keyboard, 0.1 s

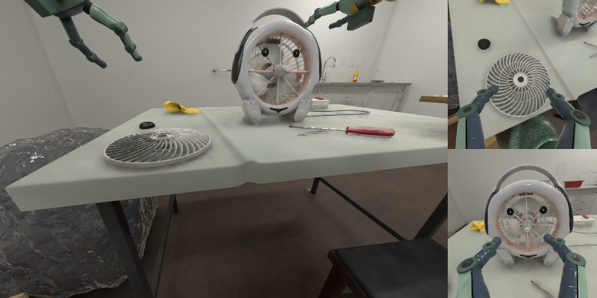R 211 -122 402, -21 13 97, 98 0 21, 50, tips 0 -30 97, 0 30 97. L -164 -38 266, 22 75 63, 97 -11 -21, 56, tips 0 34 96, 0 -33 97. Head -10 23. Camera 878, 0 39 92, 100 0 0

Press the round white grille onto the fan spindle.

R> a3 f14 w18 e1 L> d6 f15 w11 k3 q2 j2
